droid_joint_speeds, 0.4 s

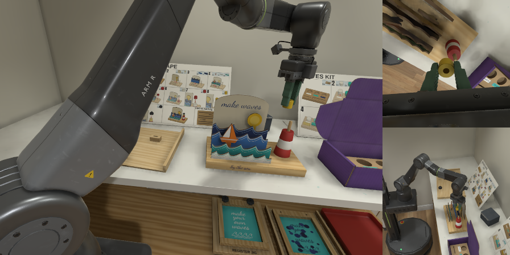R joints 41 48 42 0 91 99, 508 -470 218, 0 1 -100, 64 -77 0, 27. Torso joints 442. Base. Camera -99 -218 377, 91 7 -41, 10 -99 5

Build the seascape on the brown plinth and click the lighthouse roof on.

[0.06, 0.14, -0.10, 0.00, -0.04, -0.06, 1.00, 0.000, 0.000, 0.000, 0.000]
